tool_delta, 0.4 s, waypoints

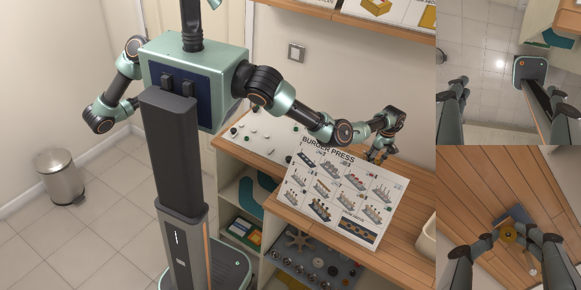R 646 1092 1111, 0 100 0, -96 0 -29, 24, tips 0 -23 146, 12 18 147, -12 19 147. L -251 1077 1339, 0 100 0, 86 0 -51, 126, tips 0 75 145, 12 -74 147, -12 -74 147. Base. Camera 1203, -2 66 75, 100 3 0

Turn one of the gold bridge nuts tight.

R501500500500500596483t500511497i500496498m500495498 L500500500 B500500500
